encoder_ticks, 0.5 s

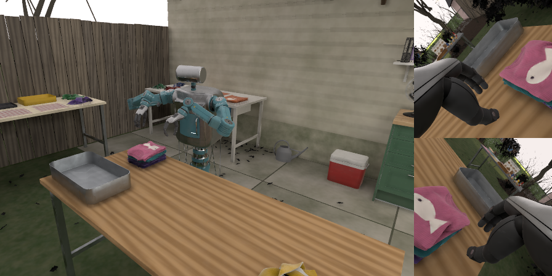R joints 81 47 -58 132 52 -91 59, 490 -145 1013, 14 3 -99, 96 25 14, 43, tips 15 18 124, 21 76 126, 4 76 125. L joints 79 44 -55 131 50 -93 57, 489 136 1013, 14 -4 -99, -95 27 -14, 44, tips 15 -17 124, 21 -76 126, 5 -77 126. Torso joints 246. Base. Camera 1653 1271 1576, -76 -55 -34, -60 80 2
2975,2578,1391,3546,2634,1015,2716,43,15,18,124,21,76,126,4,76,125,2943,2546,1427,3543,2619,989,2694,44,15,-17,124,21,-76,126,5,-77,126,246,0,0,2048

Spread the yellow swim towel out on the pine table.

2976,2577,1390,3545,2634,1013,2717,43,15,17,125,21,76,126,4,77,125,2943,2547,1428,3543,2620,990,2694,44,15,-17,124,21,-77,126,5,-77,126,246,12,65,2046
